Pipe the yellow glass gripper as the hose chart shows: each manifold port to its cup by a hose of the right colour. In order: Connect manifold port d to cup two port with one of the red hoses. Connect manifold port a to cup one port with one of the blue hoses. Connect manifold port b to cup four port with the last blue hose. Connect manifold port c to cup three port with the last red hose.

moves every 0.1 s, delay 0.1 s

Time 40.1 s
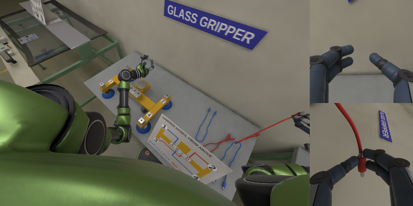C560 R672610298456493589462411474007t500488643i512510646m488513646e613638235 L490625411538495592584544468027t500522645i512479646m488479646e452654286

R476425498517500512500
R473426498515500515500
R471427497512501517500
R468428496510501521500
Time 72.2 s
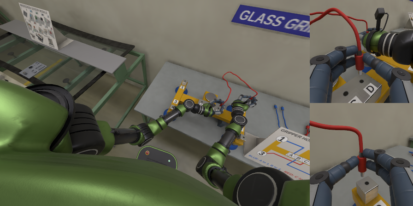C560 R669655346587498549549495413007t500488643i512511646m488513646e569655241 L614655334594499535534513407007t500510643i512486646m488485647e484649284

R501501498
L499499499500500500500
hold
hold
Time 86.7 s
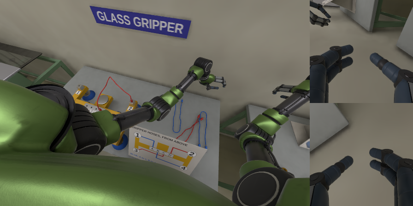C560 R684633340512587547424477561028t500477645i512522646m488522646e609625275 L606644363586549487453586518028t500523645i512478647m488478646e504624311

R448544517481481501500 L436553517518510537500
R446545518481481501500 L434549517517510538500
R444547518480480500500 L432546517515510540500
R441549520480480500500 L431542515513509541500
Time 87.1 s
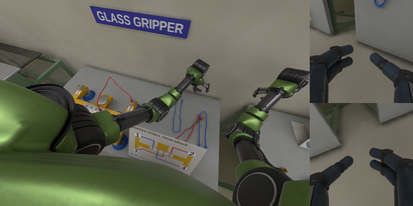C560 R668647345502595530413487548028t500477645i512522646m488522646e600629278 L585661369559580491428558538028t500523645i512478647m488478646e503626310

R438552521480479499500 L431539514511508541500
R437553521482480499500 L435534512509507539500
R436554520483482498500 L441530510507505536500
R439551519486485498500 L452526507505504530500
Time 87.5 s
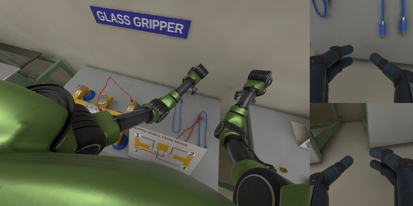C560 R650664352499599510405496530028t500477645i512522646m488522646e589633281 L565673373521598497415520548028t500523645i512478647m488478646e503626309

R443548518489489499500 L463523504504502523500
R451541515494493499500 L475520503503502515500
R458535512497496500500 L484518502
R467527509 L490515501
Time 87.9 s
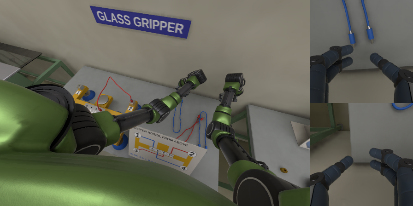C560 R634678356500600500402500521028t500477645i512522646m488522646e581636282 L555680375501600500414501550028t500523645i512478647m488478646e504626308

R475520507 L494512500
R484512504
L498504499
R496502500
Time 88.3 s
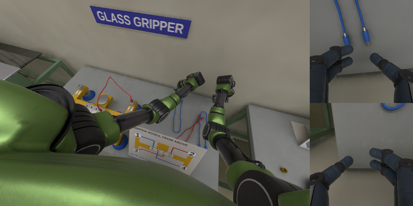C560 R628683358500600500402500520028t500477645i512522646m488522646e578637282 L554683375500600500414500551028t500523645i512478647m488478646e504626308

hold
hold
hold
L495507497500497500500
L492516494500494500500
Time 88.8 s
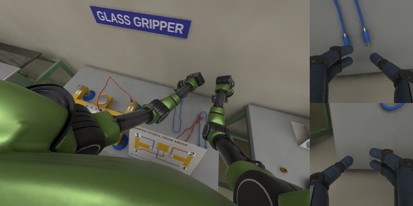C560 R628684358500600500402500520028t500477645i512522646m488522646e578637282 L554684375500600500414500551028t500523645i512478647m488478646e504626308

L488526490500491500500
L486533488500489500500
L487535489500490500500
L490535492500493499500
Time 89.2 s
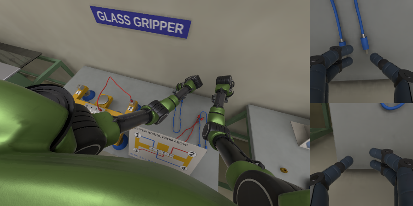C560 R628684358500600500402500520028t500477645i512522646m488522646e578637282 L551692372500600500409500542028t500523645i512478647m488478646e502628307

L494530494500496499500
L496524496
L498515498
hold
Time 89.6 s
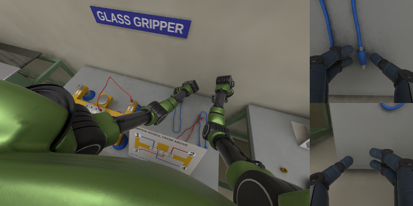C560 R628684358500600500402500520028t500477645i512522646m488522646e578637282 L549701371500600500408500538028t500523645i512478647m488478646e502629307

hold
Lt500496500i500504500m500504500
Li500505500
Lm500504500
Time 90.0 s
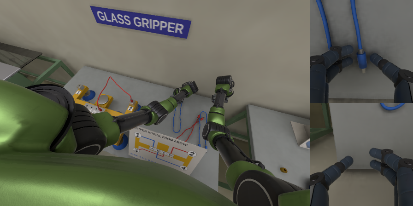C560 R628684359500600500402500520028t500477645i512522646m488522646e578637282 L549702371500600500407500538026t500522645i512479646m488480646e502628307

Lt500496500i500505500m500504500
Lt500496500i500505500m500504500
Lt500496500m500504500
Lt500496500i500505500m500504500
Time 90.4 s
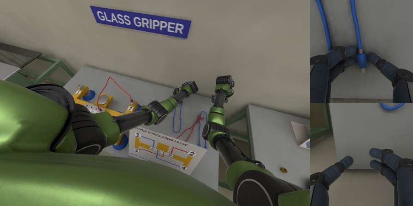C560 R628684359500600500402500520028t500477645i512522646m488522646e578637282 L549702371500600500407500538017t500519645i512485646m488484646e502628307

Lt500496500i500505500m500504500
Lt500496500m500504500
Lt500501500i500499500m500504500
Lt500499500i500501500m500501500
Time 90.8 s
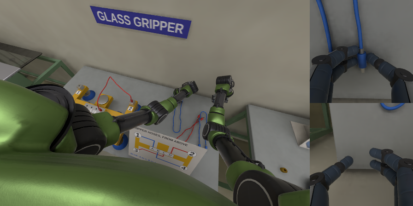C560 R628684359500600500402500520028t500477645i512522646m488522646e578637282 L549702371500600500407500538012t500516646i512488647m488488647e502628307

Lt500488495i500510496m500509496
Lt500476489i500519492m500517492
Lt500469482i500525487m500524487
Lm500523488
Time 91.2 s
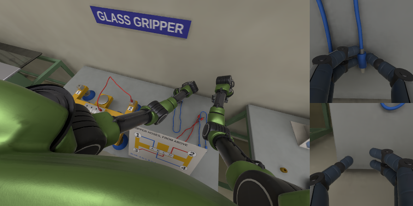C560 R628684359500600500402500520028t500477645i512522646m488522646e578637282 L549702371501600500407500538008t500514644i512489646m488489646e502628307

hold
hold
R489499503 L494492502t500473484
R479498506 L489483506
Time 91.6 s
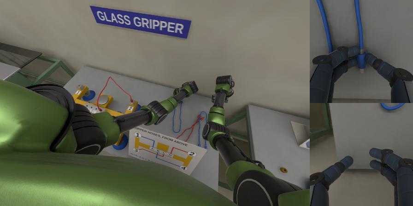C560 R628684359500600500402500520028t500477645i512522646m488522646e578637282 L549702371501600500407501538007t500513644i512489646m488489646e502629307

R468498510 L480475513
R461497513 L470472520
R457497514 L457475528499500499500
R457497514 L447480533
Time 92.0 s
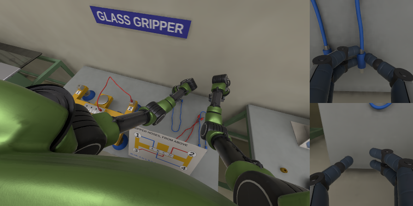C560 R618683362500600500402500520028t500477645i512522646m488522646e574637283 L543695375501600500408501538007t500513644i512489646m488488646e496632308

R458498513 L440486537
R460498512500500501500 L436490538
R462498511 L434492539
R463498509 L433493539
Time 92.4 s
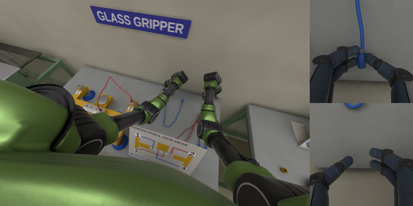C560 R606683366500600500402500520028t500477645i512522646m488522646e569636285 L526691386502600499408502538007t500513644i512489646m488488646e488634311

R463498508 L433493538501500500500
R461497507 L434493536
R457497507500499500500 L440492531
R450497506 L449491524
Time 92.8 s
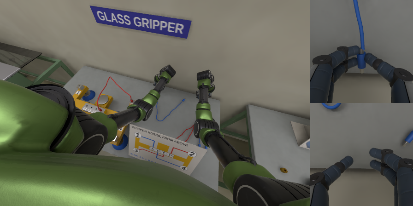C560 R595683369499600500402499520028t500477645i512522646m488522646e565636287 L505689398502600499408502538007t500513644i512489646m488488646e479635316

R443497505 L465493514
R438496504500500499500 L479495504501500501500
R440496502 L490497498
R446496501 L495498495501500502500
